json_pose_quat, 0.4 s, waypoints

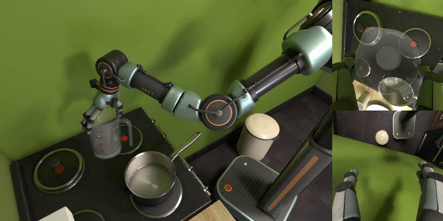R 315 -324 1455, 0 0 -100, 0 100 0, 126, tips 0 -75 146, 12 74 147, -12 74 147. L 527 644 1134, 16 25 -95, -5 -96 -26, 112, tips 0 67 146, 12 -63 147, -12 -62 147. Camera 24 893 1763, 44 -51 -74, -76 -65 0
{"right": {"position": [0.315, -0.324, 1.455], "rotation": [0.001, 0.000, -1.000, 0.001], "gripper": 0.126, "thumb": [0.000, -0.075, 0.146], "index": [0.012, 0.074, 0.147], "middle": [-0.012, 0.074, 0.147]}, "left": {"position": [0.527, 0.644, 1.134], "rotation": [0.129, -0.988, 0.035, -0.078], "gripper": 0.112, "thumb": [0.000, 0.067, 0.146], "index": [0.012, -0.063, 0.147], "middle": [-0.012, -0.062, 0.147]}}

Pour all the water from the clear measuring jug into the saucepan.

{"right": {"position": [0.314, -0.325, 1.455], "rotation": [0.000, 0.000, -1.000, 0.000]}, "left": {"position": [0.509, 0.666, 1.144], "rotation": [0.131, -0.973, 0.187, -0.032], "gripper": 0.097, "thumb": [0.000, 0.046, 0.150], "index": [0.012, -0.038, 0.149], "middle": [-0.012, -0.039, 0.149]}}
